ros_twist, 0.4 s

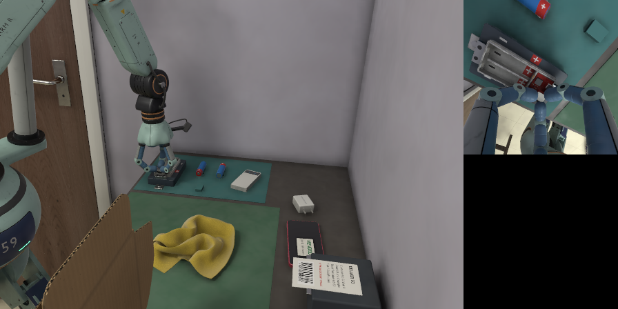R 190 378 35, 4 3 -100, 31 -95 -2, 12, tips 0 -13 133, 13 7 132, -12 6 133. Base. Camera 794 -449 556, -38 82 -42, 90 43 2

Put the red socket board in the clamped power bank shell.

twist: {linear: {x: 0.003, y: 0.004, z: -0.009}, angular: {x: 0.01, y: -0.02, z: -0.01}}
gripper: {position: 0.000}
thumb: {thumb_x: 0.000, thumb_y: 0.000, thumb_z: 0.000}
index: {index_x: 0.000, index_y: 0.000, index_z: 0.000}
middle: {middle_x: 0.000, middle_y: 0.000, middle_z: 0.000}
cmd_vel: {linear: {x: 0.000, y: 0.000}, angular: {z: 0.000}}
